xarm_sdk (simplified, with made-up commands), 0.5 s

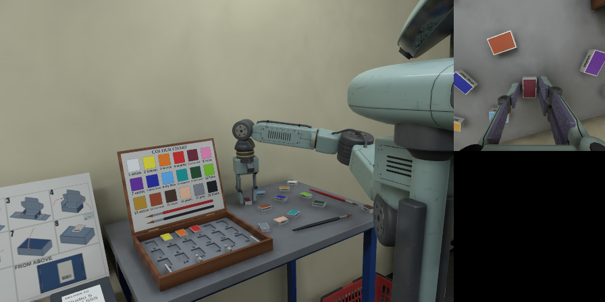R 801 71 26, 0 0 -100, 25 97 0, 36. Base. Camera -176 548 422, 90 -38 -20, -40 -92 -6
arm.set_servo_cartesian([801.3, 71.1, 25.8, -179.9, 0.2, 165.5])
arm.set_gripper_position(255)
base.move(0.0, 0.0, 0.0)

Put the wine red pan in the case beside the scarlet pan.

arm.set_servo_cartesian([801.3, 71.3, 26.0, -179.9, 0.2, 165.5])
arm.set_gripper_position(99)
